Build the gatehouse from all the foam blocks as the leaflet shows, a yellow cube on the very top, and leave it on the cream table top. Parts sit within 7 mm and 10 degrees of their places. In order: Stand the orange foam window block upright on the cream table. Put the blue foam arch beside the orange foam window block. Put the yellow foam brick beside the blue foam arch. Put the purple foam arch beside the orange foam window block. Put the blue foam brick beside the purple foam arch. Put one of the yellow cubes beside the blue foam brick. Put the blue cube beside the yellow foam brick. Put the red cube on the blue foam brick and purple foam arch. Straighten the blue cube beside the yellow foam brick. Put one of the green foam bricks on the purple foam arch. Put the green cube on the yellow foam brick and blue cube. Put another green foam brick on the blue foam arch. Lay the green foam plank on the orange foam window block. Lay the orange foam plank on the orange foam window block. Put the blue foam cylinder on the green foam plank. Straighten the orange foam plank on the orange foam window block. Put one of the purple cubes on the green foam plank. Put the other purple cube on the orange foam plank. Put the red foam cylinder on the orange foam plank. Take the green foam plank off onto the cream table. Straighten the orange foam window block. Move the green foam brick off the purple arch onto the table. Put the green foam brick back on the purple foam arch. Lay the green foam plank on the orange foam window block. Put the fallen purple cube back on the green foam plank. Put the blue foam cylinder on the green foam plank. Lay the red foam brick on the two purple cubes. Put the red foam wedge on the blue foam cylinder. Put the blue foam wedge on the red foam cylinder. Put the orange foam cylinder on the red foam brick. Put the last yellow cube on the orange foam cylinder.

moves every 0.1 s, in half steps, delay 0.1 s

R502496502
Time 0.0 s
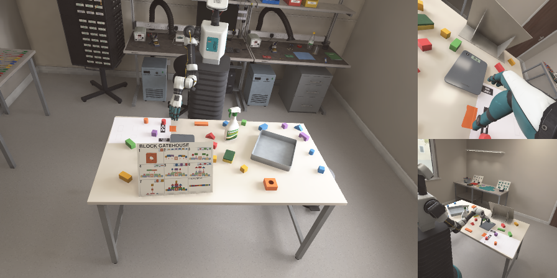C539 R472775649500600500488500401096t515488623i521606624m504606625r487607622l472604602e494750746

hold
Ri501500500r500489501l500498501
Ri502500500m501500500r500458494l502476507
Ri502500500m502500500r502437467l506446496
Rm502500500r503449447l507439468
Rr502477457l505461455
Rl501489465
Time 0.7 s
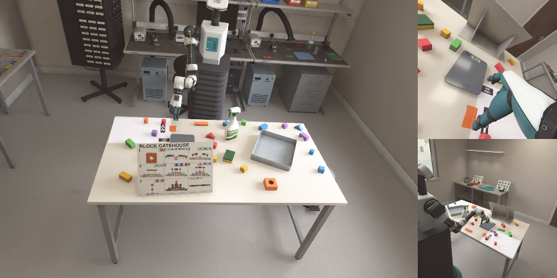C539 R472775649500600500488500401096t515488623i523606624m506606625r490540574l479538577e494750746

Rr500500496l500500486
Rr500500498l500502495
R500496502r500500498l500501497
R488496503500504496500r500500498
R468492505497510488500r500500498
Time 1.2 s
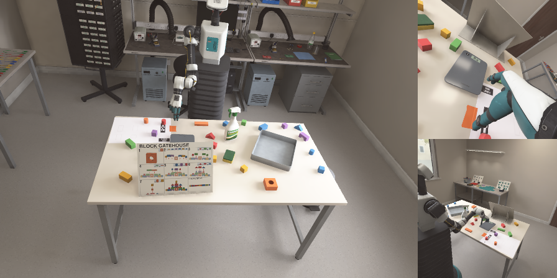C539 R472775649501600500488500401096t515488623i523606624m506606625r490540569l478539561e493750746

R444486511497516480500r500500498l501500499
R431478515497520474500
R423470518497522472500
R427464519499522472500r500501499
R435460521499518474500
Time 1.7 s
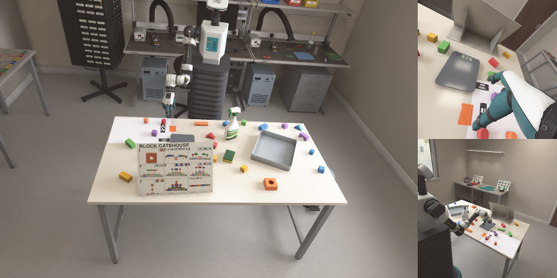C539 R458771651518598497474501403096t515488623i523606624m506606625r490540567l479539560e475751748

R449462520499514478500
R465470518499510484500
R482482511
hold
R502496502
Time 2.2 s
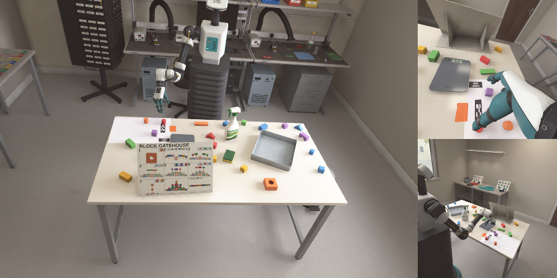C539 R449765655531595494466505406096t515488623i523606624m506606625r490540566l479539560e464750751

hold
hold
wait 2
R502494502
R504492504
hold
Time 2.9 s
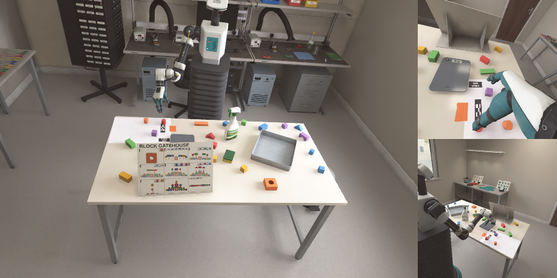C539 R449765655531595494466505406096t515488623i523606624m506606625r490540566l479539560e464750750

hold
hold
R491508520t500503501i500496501m500496500
R478520541t500505501i500492501m500495500
R463534564500500498500m500495500
R457540576t500506501m500495500
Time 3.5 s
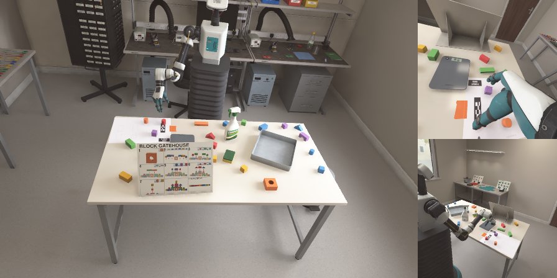C539 R445768661531595494466505406093t515492624i523598625m506602625r490540566l479539560e459753758

R454546584t500503501m500499500
R456546582t500508501i500497500m500497500r500500498l500500499
R461538572t500502500i500499500m500499500r500500499
R469530558t500505500i500497500m500497500r500500499
R484516535t500497499i501502500m500499500r500500501l500500501
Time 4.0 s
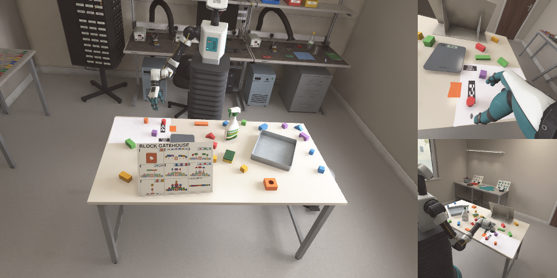C539 R435779679532595494466505406083t515499625i523595625m506598625r490540565l479540559e443753781

hold
hold
hold
hold
R500498500
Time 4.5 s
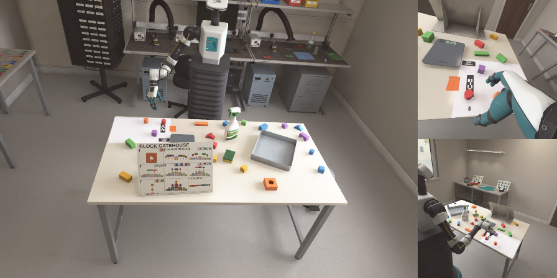C539 R434780680532595494466505406086t515496624i524597625m506597625r490540566l478540560e442752783

R500498500
R500498500
hold
R502498500
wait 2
R502496500
hold
Re492504498
R502496500e488510499
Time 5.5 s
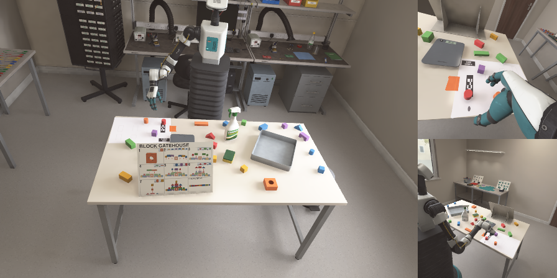C539 R434780680532595494466506406086t515496624i524597625m506597625r490540566l478540560e441752783

Re484514499
R502494500e482516497
Re480518497
Re478520497
Re474522495
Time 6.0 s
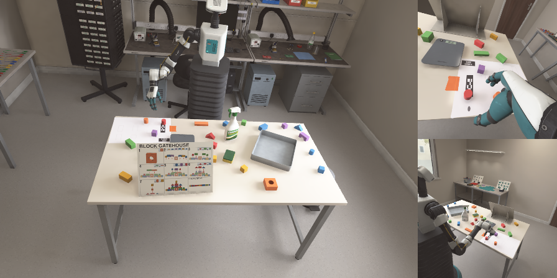C539 R434780680532595494466506406086t515496624i524597625m506597625r490540566l478540560e438757782

Re472522495
R502494500e470524495
Re468522493
Re466522494
Re464520494
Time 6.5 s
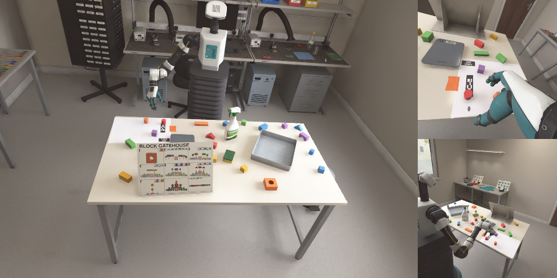C539 R434780680532595494466506406086t515496624i524597625m506597625r490540566l478540560e432763781

Re462518496
Re462516496
Re462512496
Re462510496
Re460506498
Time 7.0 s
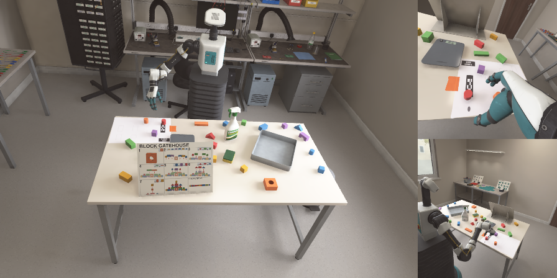C539 R434779680532595494466505406086t515496624i524597625m506597625r490540566l478540560e424768779

Re458504498
Re456500498
R504498502e454496500
Re454490502
Re456484502
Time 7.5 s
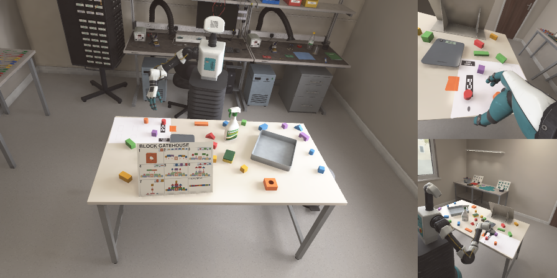C539 R434780680532595494466506406086t515496624i524597625m506597625r490540566l478540560e415769778

R502496500e462482504
Re468482505
Re478482505
Re482486505
hold
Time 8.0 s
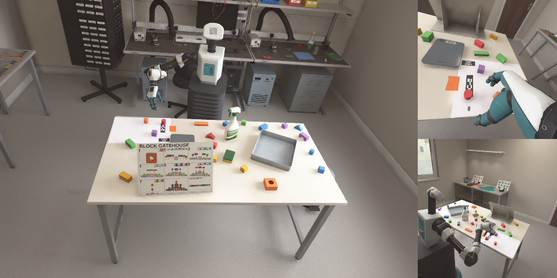C539 R434779680532595494466505406086t515496624i524597625m506597625r490540566l478540560e408766779

hold
hold
R502500500
hold
hold
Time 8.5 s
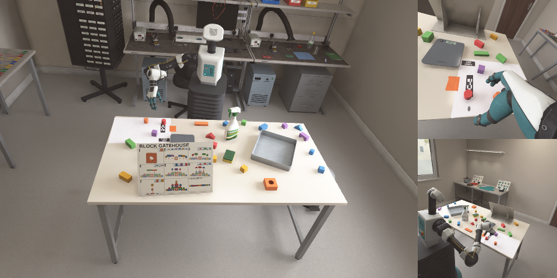C539 R434780680532595494466505406086t515496624i524597625m506597625r490540566l478540560e408765779

hold
hold
B500498500
B501494501
B502488502
B503483502
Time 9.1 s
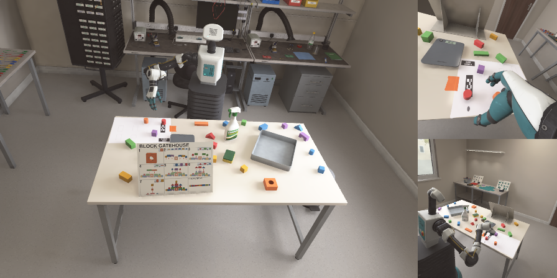C539 R432780680532595494466505406086t515496624i524597625m506597625r490540566l478540560e406765779

B504479503
B504475503
B505470504
B506466505
B507461505
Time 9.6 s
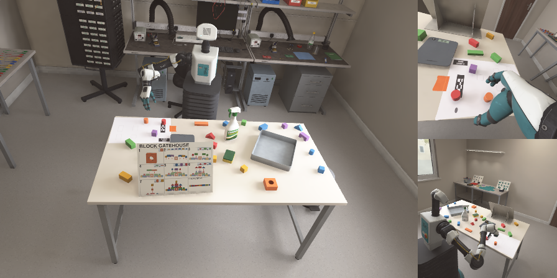C539 R417780678532595495468505406086t515496624i524597625m506597625r490540566l478540560e392765776

B507458505
B507454506
B508451507
B509447507
B509445507
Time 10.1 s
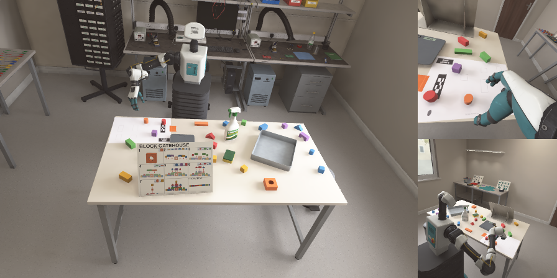C539 R394780674532595495470505405086t515496624i524597625m506597625r490540566l478540560e367765772

B510443508
B510440508
B511438508
B511437508
B511435509
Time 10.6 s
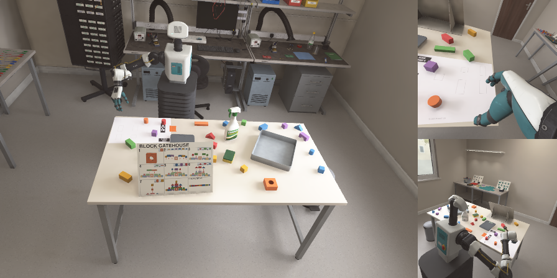C539 R368780668532595496472505404086t515496624i524597625m506597625r490540566l478540560e336765765

B511435509
B511434509
B511435509
B511434509
B511434508
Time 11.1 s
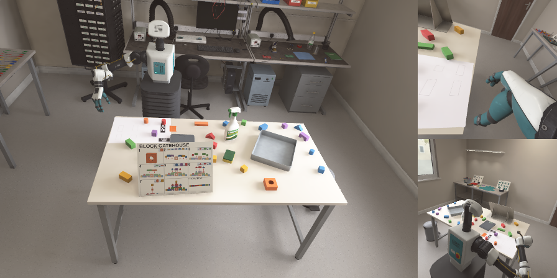C539 R335780660532595497476505403086t515496624i524597625m506597625r490540566l478540560e302766757

B511436508
B511437509
B511439508
B510441508
B510443508
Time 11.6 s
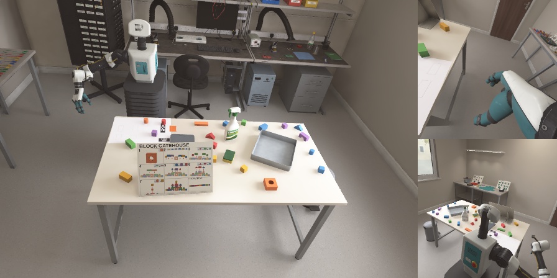C539 R309780653532595498478506403086t515496624i524597625m506597625r490540566l478540560e271766748

B509445507
B509448506
B508451506
B508455506
B507460506
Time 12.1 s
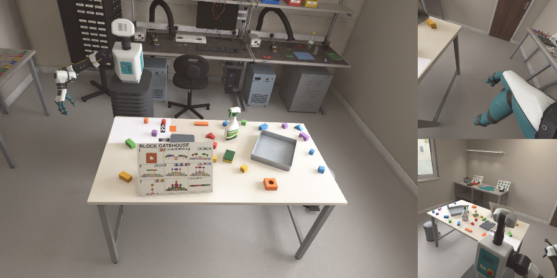C539 R283780646532595499481506402086t515496624i524597625m506597625r490540566l478540560e245766740

B506463505
B505467505
B505471504
B504476503
B503481502
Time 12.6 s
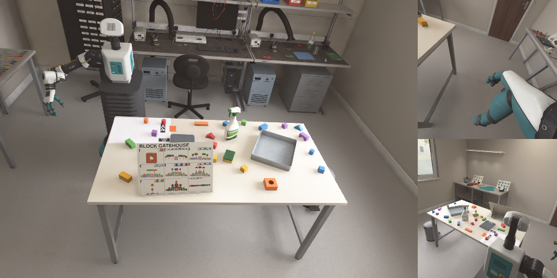C539 R270780642532595500482506402086t515496624i524597625m506597625r490540566l478540560e229766735

B502485502
B502490502
B501495501
hold
hold
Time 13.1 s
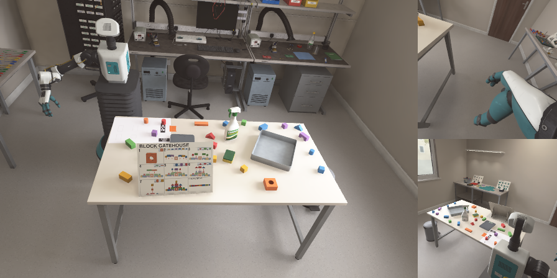C539 R267780641532595500483506402086t515496624i524597625m506597625r490540566l478540560e224766733

hold
hold
hold
B500499501
B501497502
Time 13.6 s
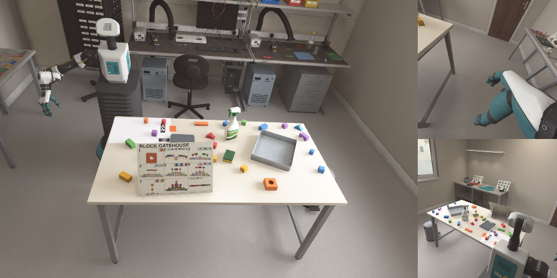C539 R267780640532595500483506402086t515496624i524597625m506597625r490540566l478540560e224766733

B503493505
B505489508
B507486511
B508483513
B510479515
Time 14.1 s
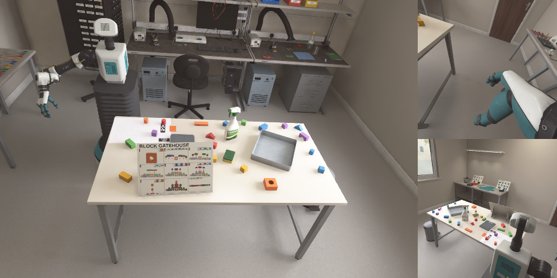C539 R265780634532595501486506401086t515496624i524597625m506597625r490540566l478540560e220765727

B511475518
B513472520
B514469523
B516467525
B517463527
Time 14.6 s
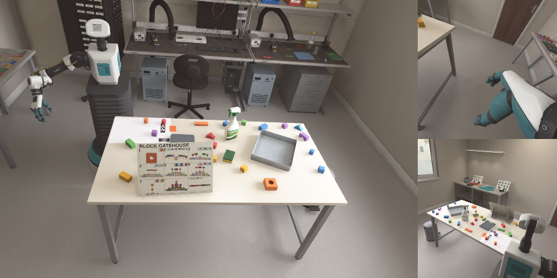C539 R261780622532595503493506400086t515496624i524597625m506597625r490540566l478540560e209765709

B519460529
B520457532
B522454534
B524451536
B525449538
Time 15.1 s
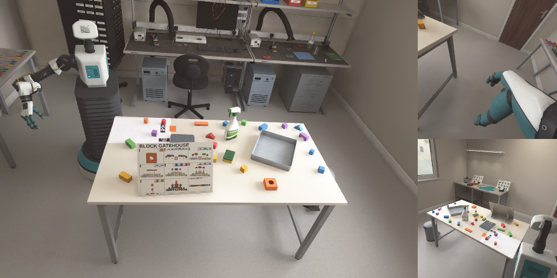C539 R256780598531595507506505400086t515496624i524597625m506597625r490540566l478540560e194765681

B526447540
B527445541
B528443543
B529441544
B530439546
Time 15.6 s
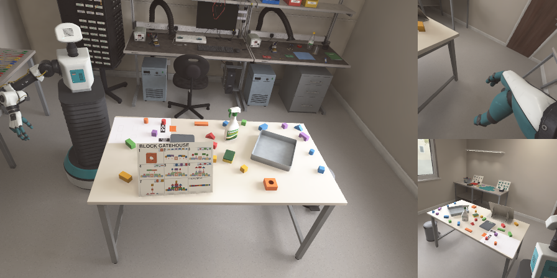C539 R255780570530595512522505403086t515496624i524597625m506597625r490540566l478540560e181766643

B531437547
B532435548
B533433550
B534432551
B534432551
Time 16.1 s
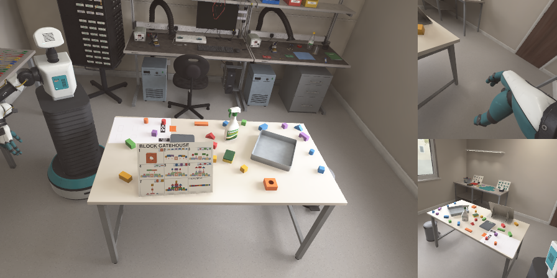C539 R258780540528595517537506407086t515496624i524597625m506597625r490540566l478540560e173766597

B535430552
B535430553
B535429553
B535430553
B536429554
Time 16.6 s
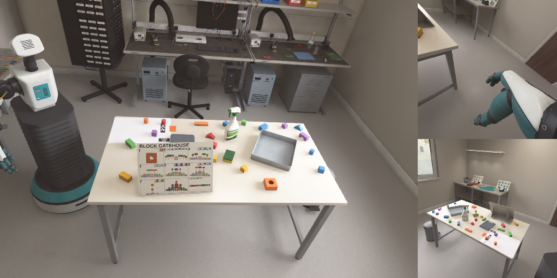C539 R268780506524595522554505416086t515496624i524597625m506597625r490540566l478540560e174766546

B536428554
B536429553
B536429553
B536429553
B535430552
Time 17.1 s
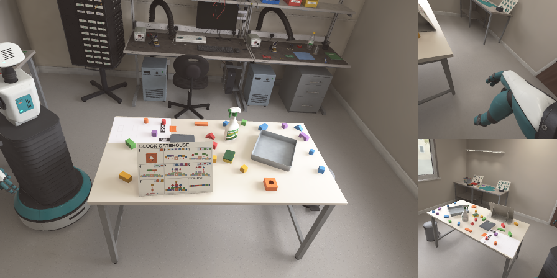C539 R284780474519595526569505428086t515496624i524597625m506597625r490540566l478540560e185766495

B534431551
B534431552
B533433551
B533434550
B532436548
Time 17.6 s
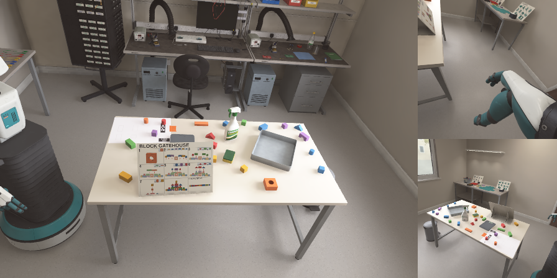C539 R308780445514595529582506443086t515496624i524597625m506597625r490540566l478540560e204766449

B531437547
B530439546
B529440544
B528443542
B527445541
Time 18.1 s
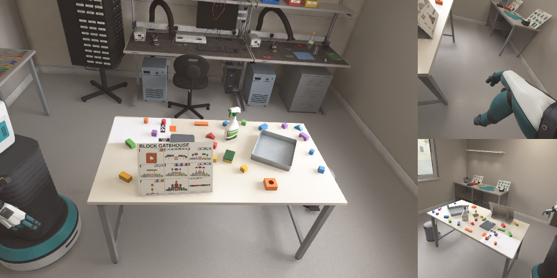C539 R328780427509595531590506456086t515496624i524597625m506597625r490540566l478540560e228766412

B526447540
B524450538
B523452536
B522455533
B521457531
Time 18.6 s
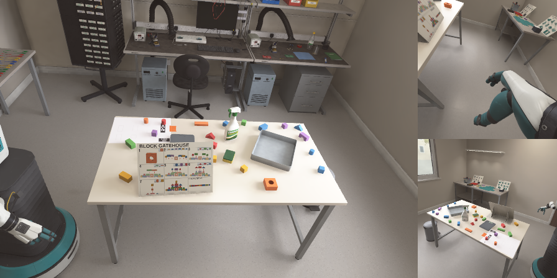C539 R351780412505595532595505470086t515496624i524597625m506597625r490540566l478540560e252766385

B519460529
B517463527
B515466525
B514470523
B513473520
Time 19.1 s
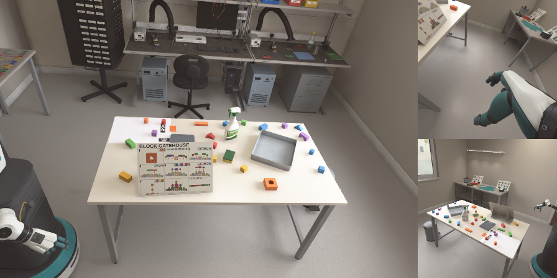C539 R367780405502595532598506479086t515496624i524597625m506597625r490540566l478540560e271766368

B511476518
B509480515
B508483513
B506486510
R499496504 B504490507
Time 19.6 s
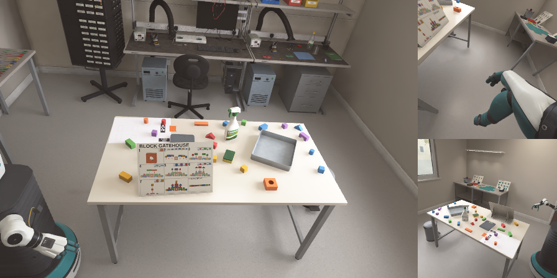C539 R375780402500595532598506483086t515496624i524597625m506597625r490540566l478540560e282766359

B503493505
hold
hold
hold
hold
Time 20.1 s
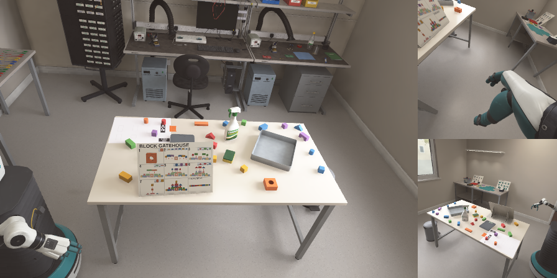C539 R376780402500595532599505484086t515496624i524597625m506597625r490540566l478540560e284766358

B501498501
B503495504
B506491508
B510487512
B513483516
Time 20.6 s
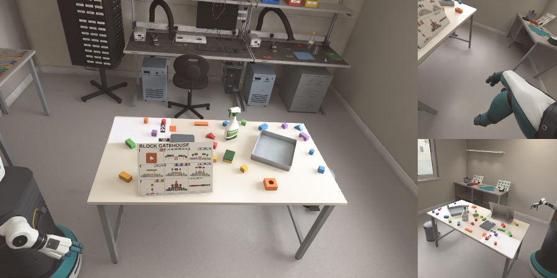C539 R380780401499595532599505486086t515496624i524597625m506597625r490540566l478540560e289765355

B515479519
B518475522
B521472526
B524469529
B526465532
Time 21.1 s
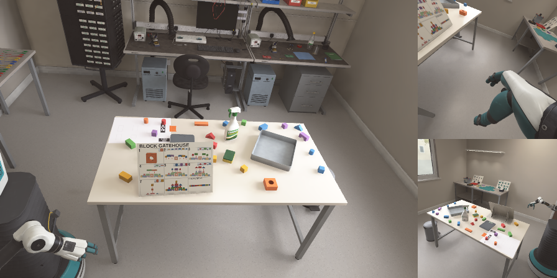C539 R399780400496595532600505496086t515496624i524597625m506597625r490540566l478540560e310766347

B529461535
B532458539
B535456542
B536453544
B538450546
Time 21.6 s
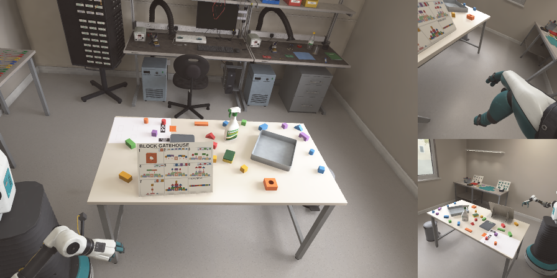C539 R429780402491595531599506510086t515496624i524597625m506597625r490540566l478540560e347766336

B540448548
B543446550
B543445552
B545443554
B546442555
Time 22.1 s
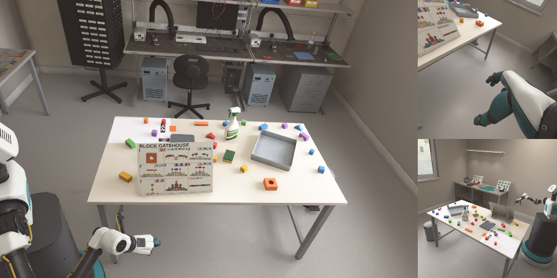C539 R461780409486595529596506527086t515496624i524597625m506597625r490540566l478540560e396766331

B547440555
B548439557
B547439557
B549438558
B549439558
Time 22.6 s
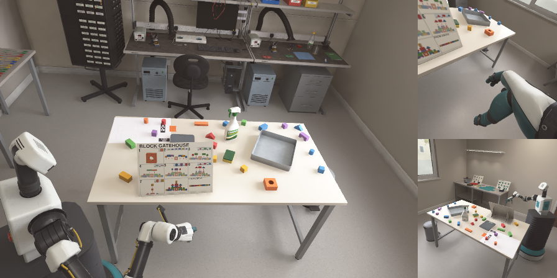C539 R499780425481595526589505546086t515496624i524597625m506597625r490540566l478540560e451766335

B549439558
B548439557
B547439556
B546441555
B545443554
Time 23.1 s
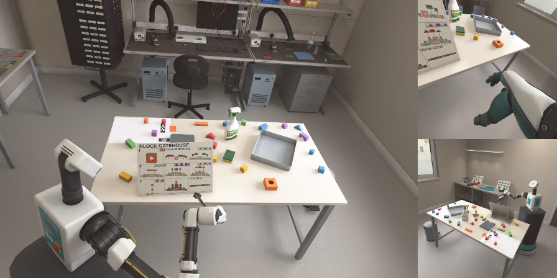C539 R532780449476595521577506563086t515496624i524597625m506597625r490540566l478540560e504766351

B545443553
B544444552
B542447550
B540449548
B538451546
